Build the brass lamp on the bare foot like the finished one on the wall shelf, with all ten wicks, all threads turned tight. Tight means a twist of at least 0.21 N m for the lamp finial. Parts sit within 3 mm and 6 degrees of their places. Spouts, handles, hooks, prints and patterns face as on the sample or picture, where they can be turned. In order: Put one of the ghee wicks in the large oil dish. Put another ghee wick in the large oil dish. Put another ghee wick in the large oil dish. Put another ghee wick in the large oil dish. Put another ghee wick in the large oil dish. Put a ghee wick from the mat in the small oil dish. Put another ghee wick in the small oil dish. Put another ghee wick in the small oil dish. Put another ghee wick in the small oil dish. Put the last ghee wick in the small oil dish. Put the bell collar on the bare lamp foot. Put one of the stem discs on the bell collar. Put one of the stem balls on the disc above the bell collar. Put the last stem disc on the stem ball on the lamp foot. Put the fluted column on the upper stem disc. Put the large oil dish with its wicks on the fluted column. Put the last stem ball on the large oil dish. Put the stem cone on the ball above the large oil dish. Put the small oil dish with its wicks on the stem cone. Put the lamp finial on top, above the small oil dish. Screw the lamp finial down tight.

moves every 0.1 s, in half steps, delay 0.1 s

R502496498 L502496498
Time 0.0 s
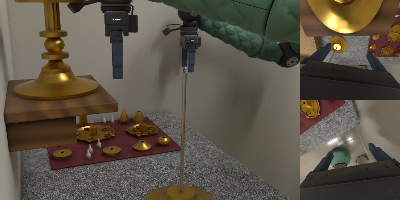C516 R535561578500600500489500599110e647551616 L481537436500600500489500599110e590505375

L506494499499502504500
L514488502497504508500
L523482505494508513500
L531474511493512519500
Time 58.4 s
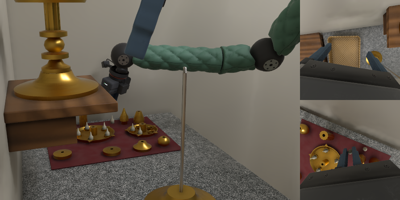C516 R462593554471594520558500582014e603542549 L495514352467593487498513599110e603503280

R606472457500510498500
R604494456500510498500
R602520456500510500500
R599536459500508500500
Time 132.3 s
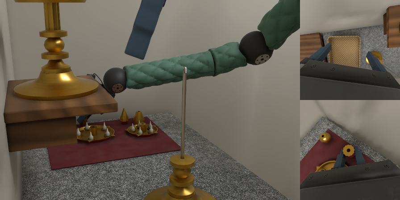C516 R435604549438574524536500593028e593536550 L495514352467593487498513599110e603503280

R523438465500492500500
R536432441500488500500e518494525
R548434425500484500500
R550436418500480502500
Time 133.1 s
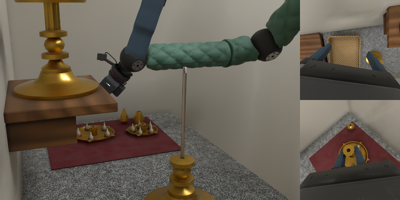C516 R451581523434574511516500599028e605535562 L495514352467593487498513599110e603504280

R553442414500480500500e505490514
R553440412500478500500
R553442414500480500500
R553442414500480500500
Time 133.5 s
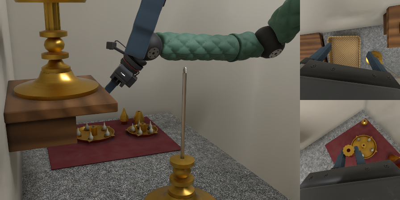C516 R461570506433574501502500600028e609533566 L495514352467593487498513599110e603503280

R553442412500480500500
R553442412500480500500
R554440410500480500500
R553440412500478500500
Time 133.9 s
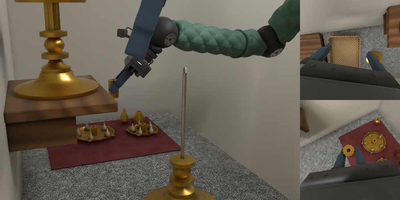C516 R472559488434574492488500599028e610532567 L495514352467593487498513599110e603503280

R553440412498478501500
R553442414498480501500e474498487
R553442414500480500500
R555442413500480500500
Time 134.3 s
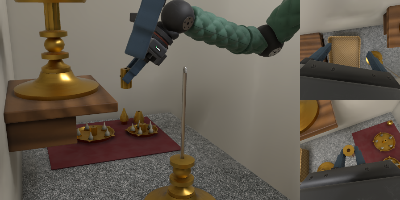C516 R483547470435574482473500596028e608532567 L495514352467593487498513599110e603504280

R553442412500480500500
R553442412500480500500
R553440414500480500500
R555442413500480500500
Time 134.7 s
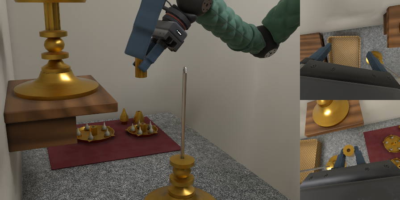C516 R493536453439574474460500592028e602532563 L495514352467593487498513599110e603504280

R555442413500480500500
R555444415500480500500
R557450413498482500500
R555460415498486500500
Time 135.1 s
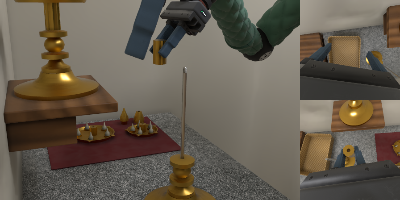C516 R504525435443574465448500585028e595534555 L495514352467593487498513599110e603504280

R550474424500490500500
R540484440500494502500
R530494456
R519498472500498500500
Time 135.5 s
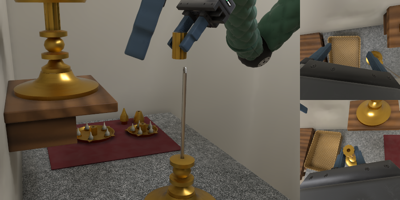C516 R513521420445574461442500582028e590537545 L495514352467593487498513599110e603504280

R511496488
hold
hold
hold
hold
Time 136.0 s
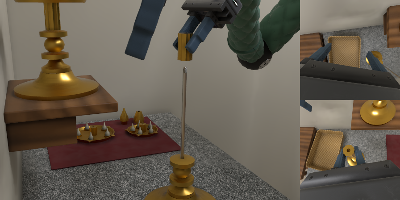C516 R515521418446574461442500581028e589539541 L495514352467593487498513599110e603504280

R502498500
hold
R503498503
hold
hold
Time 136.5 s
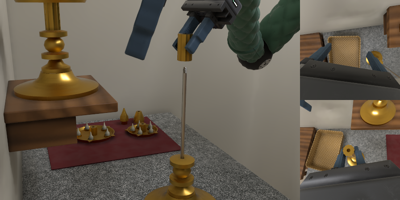C516 R515521418446574461442500581028e590539541 L495514352467593487498513599110e603504280

hold
R502500500
R502504500
R504506501
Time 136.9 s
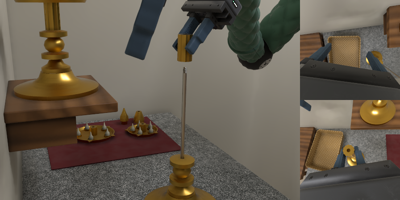C516 R515522418446574461442500581028e590539542 L495514352467593487498513599110e603504280

R504508501
R504508501
R504508501
R504508501
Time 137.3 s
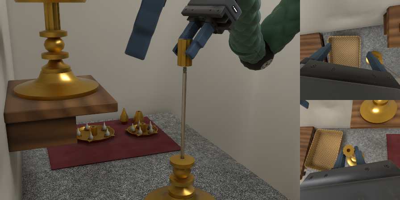C516 R515524418445574461442500581028e591539542 L495514352467593487498513599110e603504280

R504508501
R502504500
R502500500
hold
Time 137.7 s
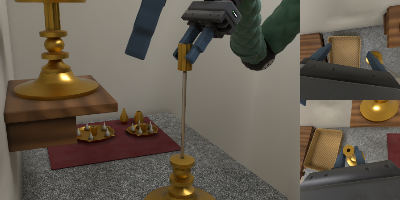C516 R515526418446574461442500581028e592540543 L495514352467593487498513599110e603504280

hold
R502500499
R502518499
R504542501
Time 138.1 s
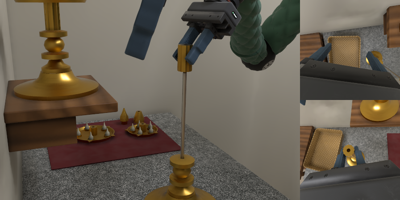C516 R515527418446574461442500581028e593540543 L495514352467593487498513599110e603504280

R504570501
R502594500e540514512
R502608500e543516511
R502610500e540518504
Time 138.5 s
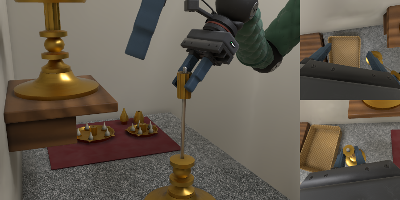C516 R515543418446574461442500581028e599542545 L495514352467593487498513599110e603503280

R502610500e537520499
R502598500e532516496
R504580499e522512493
R504560499
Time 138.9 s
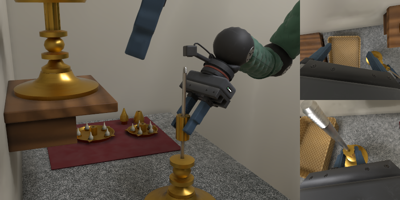C516 R515566418445574461442500581028e608546546 L495514352467593487498513599110e603504280

R502540500
R502526500
hold
R504500501
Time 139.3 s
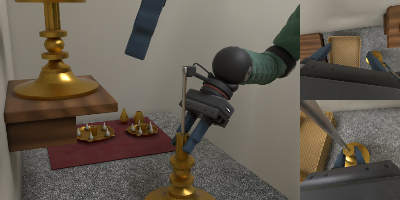C516 R515574418446574461442500581028e612547546 L495514352467593487498513599110e603503280

R502496500
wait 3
R502496500500500500511
hold
hold
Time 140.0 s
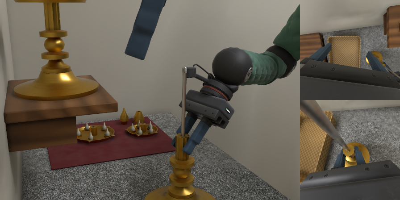C516 R515574418446574461442500581028e612547546 L495514352467593487498513599110e603503280

hold
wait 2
R509490504
R521474514
R535454525
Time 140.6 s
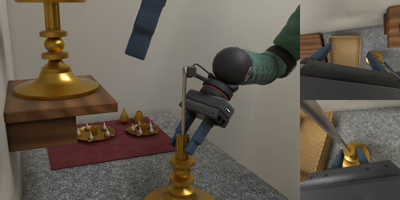C516 R515574418446574461442500581039e612547546 L495514352467593487498513599110e603503280

R546434538500502502500
R545428559500506500500
R533436583500510500500
R512450600498514500500
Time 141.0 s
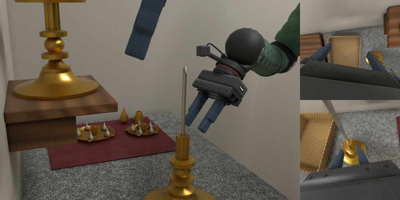C516 R523562426445574462443500582039e616544555 L495514352467593487498513599110e603503280

R495466610500518500500e520452575
R485474616500520500500
R483476615500520500500
R486478612500520500500
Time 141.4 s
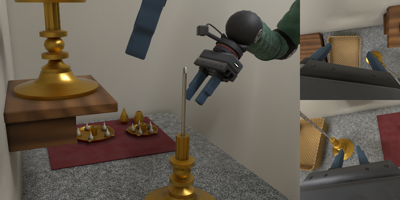C516 R523554449441574469454500589039e622533572 L495514352467593487498513599110e603504280

R486478614502522500500
R479480614502522500500
R468488611500522500500
R454500602500524500500
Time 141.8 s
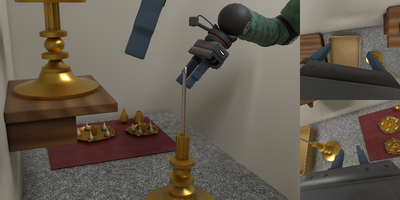C516 R519550473437574478467500594039e629522586 L495514352467593487498513599110e603504280

R436512591502524500500e494488509
R423526577502524500500e482506491
R413534565501522502500
R412542554500522500500
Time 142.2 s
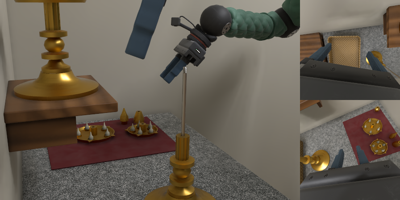C516 R506553492434574488483500599039e630517590 L495514352467593487498513599110e603503280

R409542551500522500500
R409542549500520500500
R411542550501520502500
R412542548501520502500
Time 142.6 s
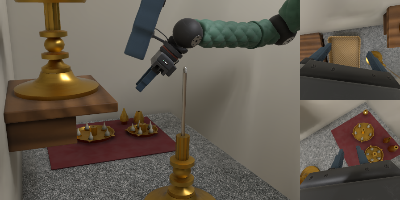C516 R487563504433575498498501600039e624524582 L495514352467593487498513599110e603503280

R412542548500522500500
R409542549500520500500
R409542549502520500500e434524442
R414548546502520500500
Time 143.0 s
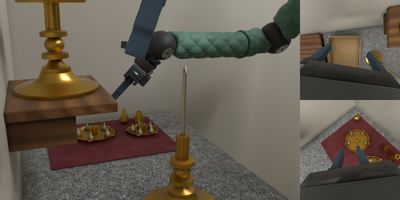C516 R468572515434574508513501599039e615530572 L495514352467593487498513599110e603503280

R423554542502518500500
R441562530500514500500
R462564519500510502500
R483556508
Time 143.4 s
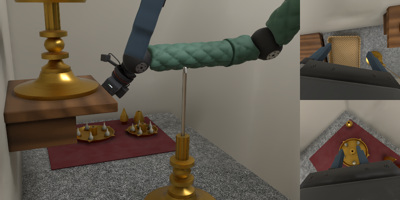C516 R451584524436575517525500597039e605534561 L495514352467593487498513599110e603503280

R498540500
R500520498
R503508497
hold
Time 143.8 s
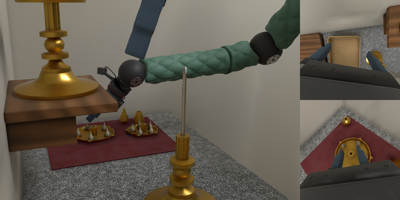C516 R449594525435574518527500596039e604537557 L495514352467593487498513599110e603503280

hold
hold
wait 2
R502494499
R503492497
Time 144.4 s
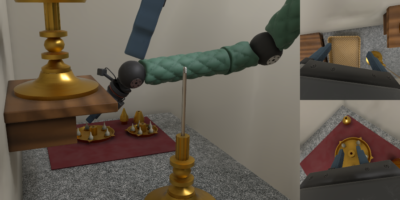C516 R449594525435574518527500596039e604537556 L495514352467593487498513599110e603503280

hold
hold
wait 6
R502510500500500500494
R502526500
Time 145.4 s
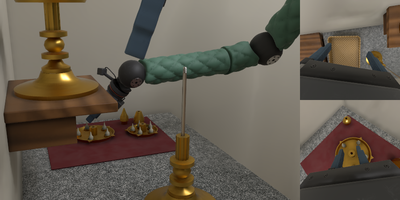C516 R449594525435574518527500596039e604537556 L495514352467593487498513599110e603503280

R502536499
R502536499e483508477
R502528499e484504482
R502518499
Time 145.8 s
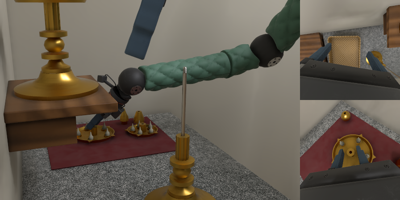C516 R449601525435574518527501596039e604539554 L495514352467593487498513599110e603503280

hold
hold
hold
hold
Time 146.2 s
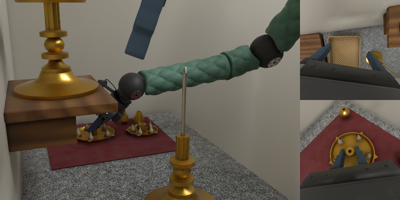C516 R449604525435574518527500596033e603539553 L495514352467593487498513599110e603503280

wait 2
R502496500500500500467
hold
R502496499
R502496499
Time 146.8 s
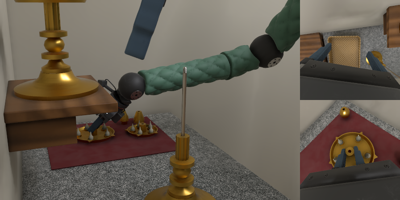C516 R449604525436574518527501596025e603539553 L495514352467593487498513599110e603503280

R505486497
R508466492502498500500
R519440480502492500500
R536418464500486502500
R554410448500480502500
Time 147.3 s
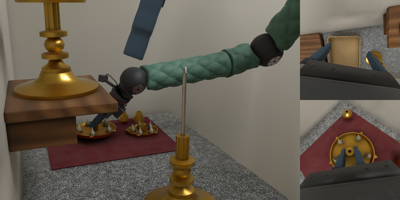C516 R451597522435575516524500597025e605538556 L495515352467593487498513599110e603503280

R563414440500476502500e519474546
R566416434502472500500e515470547
R566422434500472500500e512472542
R567422430500472502500e511472540
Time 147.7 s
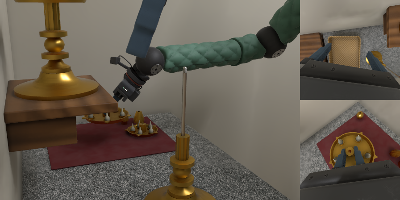C516 R464581510434575504506500600025e611533567 L495514352467593487498513599110e604503280

R567422432500472502500e507470537
R565420432500472502500e500468533
R563420431500472502500e493470527
R560418426500472502500e484472521
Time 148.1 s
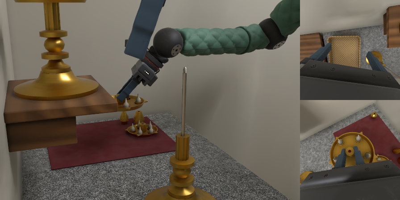C516 R477566496434575491487500599025e615526576 L495514352467593487498513599110e603503280

R553418423500472500500e476476513
R545416419500472500500e467480502
R538414417500472502500e458484494
R532416413500474502500e452488488
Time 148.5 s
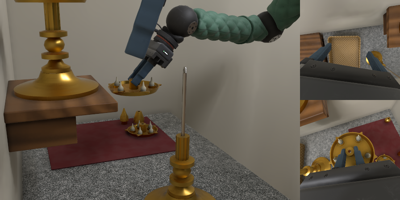C516 R487551480437575478468500595025e612520581 L495514352467593487498513599110e603503280

R530416413500474502500
R529412410500472502500
R530414413500472502500
R530418413500474502500
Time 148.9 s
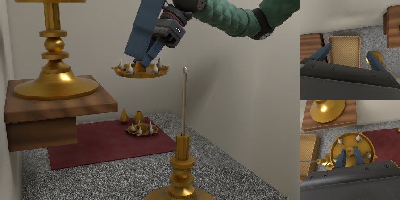C516 R493535463442575467450500587025e603517579 L495514352467593487498513599110e603503280

R533418409500474502500
R539432405500478502500
R548450401498482501500
R557474399
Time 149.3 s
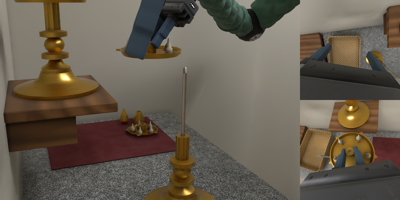C516 R499522444448575458437500577025e592518571 L495514352467593487498513599110e603503280

R560490402500496500500
R559502412500498500500
R552504424
R541502444
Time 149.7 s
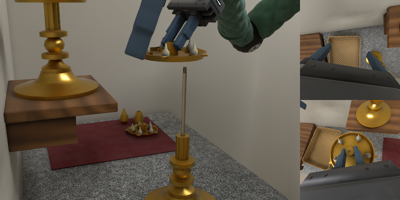C516 R511521425450575456434500575025e586526557 L495514352467593487498513599110e603503280

R528498462
R515496481
R508494494
hold
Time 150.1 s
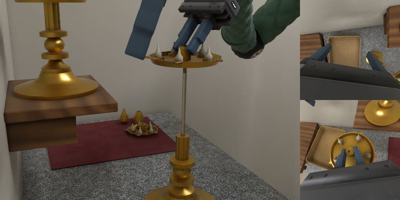C516 R515522418450575456434500575025e585531550 L495514352467593487498513599110e603503280

hold
R504494501500500502500
hold
hold
R502496500
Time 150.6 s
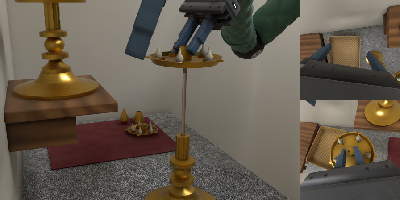C516 R515522418450574456434500575025e585531550 L495514352467593487498513599110e603504280

R502500500
R504504501498500501500
R504506501
R504506501
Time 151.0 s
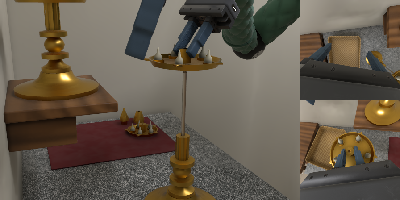C516 R515524418450574455434500575025e586531550 L495514352467593487498513599110e603504280

R504504501
R504504499
hold
R502498499
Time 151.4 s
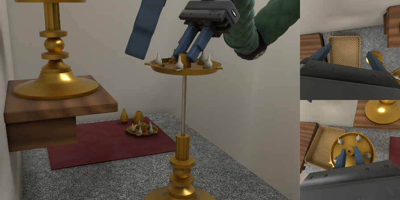C516 R515526418450574455434500575025e588532551 L495514352467593487498513599110e603503280

hold
hold
R504514499
R504540501
R504570501
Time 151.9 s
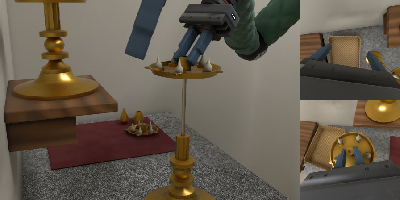C516 R515529418450574455434500575025e589532551 L495514352467593487498513599110e603503280

R502590500
R504600499
R504592501
R504576501
